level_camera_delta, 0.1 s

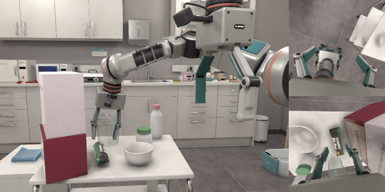R -150 265 784, -20 96 18, -95 -14 -29, 68. L 143 89 409, 0 100 0, -22 0 98, 144. Camera 376, 0 15 99, 100 0 0

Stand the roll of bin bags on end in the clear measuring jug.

R501519482518503507500 L500500500500500500500
